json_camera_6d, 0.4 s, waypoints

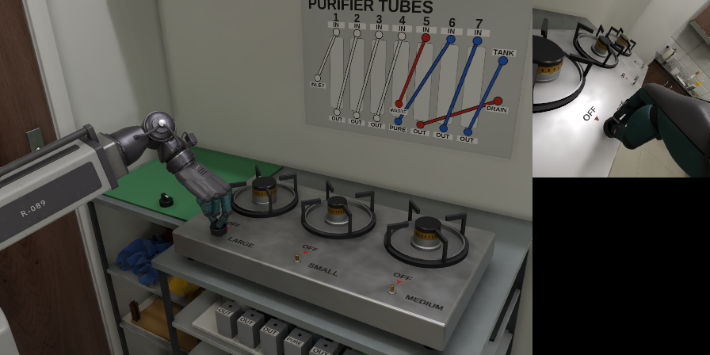R -104 90 1173, 10 90 43, 87 13 -48, 7, tips 15 36 121, 23 59 122, 5 57 122, -8 29 64, -17 31 56. Base. Camera 706, -7 -90 -44
{"arm": {"position": [-0.104, 0.090, 1.173], "rotation": [0.485, -0.418, 0.768, 0.869, 0.131, -0.478], "gripper": 0.007, "thumb": [0.015, 0.036, 0.121], "index": [0.023, 0.059, 0.122], "middle": [0.005, 0.057, 0.122], "ring": [-0.008, 0.029, 0.064], "little": [-0.017, 0.031, 0.056]}, "base": [0.000, 0.000, 0.000]}

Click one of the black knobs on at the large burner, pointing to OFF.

{"arm": {"position": [-0.103, 0.098, 1.176], "rotation": [0.485, -0.418, 0.768, 0.869, 0.130, -0.478], "gripper": 0.000, "thumb": [0.017, 0.056, 0.113], "index": [0.022, 0.051, 0.120], "middle": [0.005, 0.045, 0.117], "ring": [-0.009, 0.029, 0.063], "little": [-0.016, 0.031, 0.057]}, "base": [0.000, 0.000, 0.000]}
